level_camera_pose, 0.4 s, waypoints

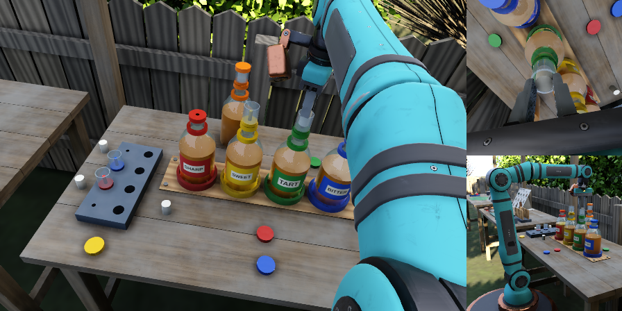R 208 394 582, 0 100 0, -46 0 -89, 23. Camera 691, 6 69 72, 100 -9 0
R552598396500600500454500411023

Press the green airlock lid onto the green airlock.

R553597396500600500454500411036
